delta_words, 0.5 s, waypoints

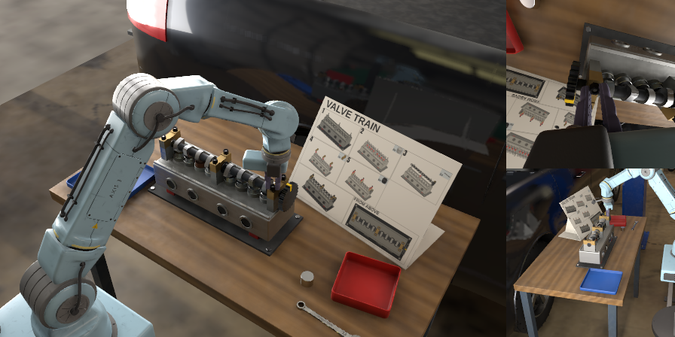R 53 839 942, 1 100 0, -98 1 18, 12. Base. Camera 1030, 0 64 77, 100 0 0

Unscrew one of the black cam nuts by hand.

R left 2 away 6 tipnear 1 ccw 61 close 12 B500500500
